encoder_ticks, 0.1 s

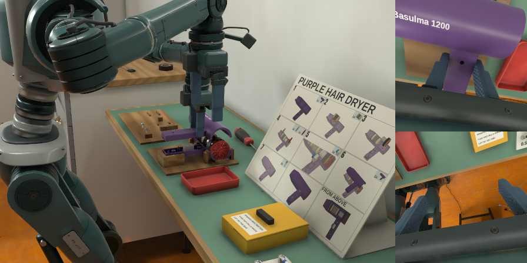R joints 90 96 -74 130 -80 102 -146, 287 -390 256, 0 0 -100, 0 -100 0, 110. L joints 67 3 -82 90 68 -96 86, 381 -72 86, -1 -1 -100, 2 -100 0, 38. Torso joints 424. Base. Camera -47 -1270 543, 32 88 -34, 94 -34 0
3077,3145,1202,3524,1142,3210,391,110,2808,2082,1112,3073,2816,959,3022,38,424,0,0,2048

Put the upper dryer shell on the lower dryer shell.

3077,3146,1202,3524,1142,3210,391,110,2794,2078,1101,3062,2800,975,3017,30,424,0,0,2048
